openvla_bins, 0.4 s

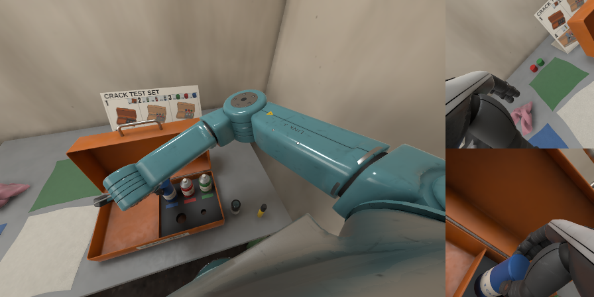R -202 121 504, 1 65 76, -10 -76 64, 36, tips 16 20 124, 21 70 125, 4 71 125. L -687 138 163, 0 66 75, 19 74 -65, 96, tips 15 12 123, 21 -106 124, 4 -106 125. Base. Head -26 49. Camera 1406, 0 -66 -75

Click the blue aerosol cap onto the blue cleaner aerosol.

128 131 131 128 128 128 54 128 128 128 128 128 128 128 128 128 128 128 128 128 128 128 255 128 128 128 128 128 128 128 128 128 128 128 128 128 128
